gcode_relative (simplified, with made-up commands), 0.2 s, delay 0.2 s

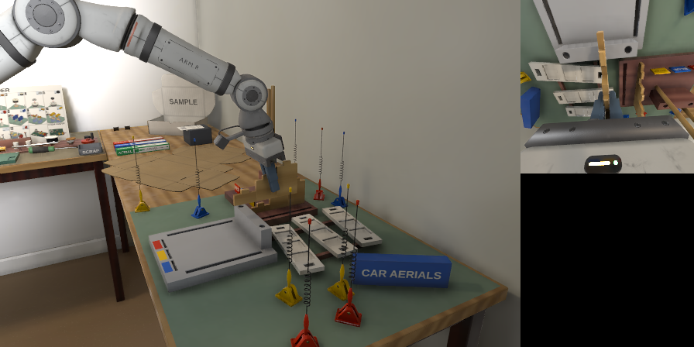R 769 -205 127, 25 -3 -97, 11 99 0, 7. Base. Camera 326 -867 431, 50 80 -33, 85 -53 -1

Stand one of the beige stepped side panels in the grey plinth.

G91 G1 X-40.6 Y-19.9 Z-0.4 A0.0 B0.0 C0.0 S0.2
